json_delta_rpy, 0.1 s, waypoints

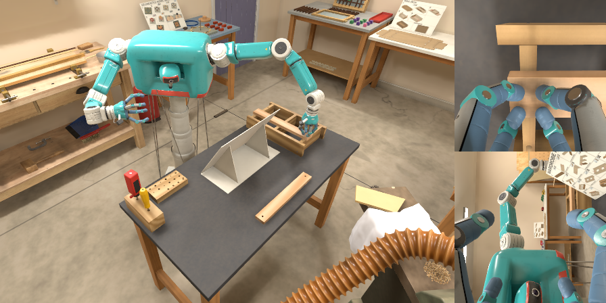R 445 -11 346, -41 91 1, -65 -29 -70, 92, tips 0 -53 123, 53 0 123, 0 53 123, -53 0 123. L 208 770 111, 0 0 -100, 14 -99 0, 19, tips 0 17 123, 17 0 123, 0 -16 123, -17 0 123. Base. Camera 1493 502 1033, -75 -10 -65, -13 99 1

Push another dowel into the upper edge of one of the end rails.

{"right": {"position": {"x": -0.4, "y": -0.3, "z": 0.0}, "rotation": {"roll": 0.3, "pitch": 0.0, "yaw": 0.0}, "thumb": {"thumb_x": 0.0, "thumb_y": 0.1, "thumb_z": 0.0}, "index": {"index_x": 0.6, "index_y": 0.0, "index_z": 0.0}, "middle": {"middle_x": 0.0, "middle_y": -0.3, "middle_z": 0.0}, "ring": {"ring_x": -0.5, "ring_y": 0.0, "ring_z": -0.1}}, "left": {"position": {"x": -0.5, "y": -0.1, "z": -11.1}, "rotation": {"roll": -0.2, "pitch": -0.2, "yaw": 0.0}, "grip": 0.16, "thumb": {"thumb_x": 0.0, "thumb_y": 0.7, "thumb_z": -0.3}, "index": {"index_x": 0.1, "index_y": 0.0, "index_z": 0.0}, "middle": {"middle_x": 0.0, "middle_y": -0.7, "middle_z": 0.4}, "ring": {"ring_x": -0.2, "ring_y": 0.0, "ring_z": 0.1}}, "base": {"forward": -0.3, "left": 0.0, "turn_left": 0.0}}
